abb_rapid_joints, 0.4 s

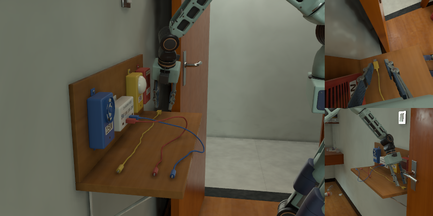R joints -21 48 -20 95 -20 31 107, 610 -55 48, 20 -40 -90, -98 -17 -14, 42. Torso joints 405. Camera 204 1205 368, 30 -92 -25, -95 -31 0
MoveAbsJ [-20.5,48.4,-19.8,95.2,-20.2,31.3,106.7], vmax, fine, tool0;
g_MoveTo 41.6;
Set_torso [404.7];

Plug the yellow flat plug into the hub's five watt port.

MoveAbsJ [-20.6,49.4,-19.8,93.8,-19.7,32.0,107.3], vmax, fine, tool0;
g_MoveTo 47.6;
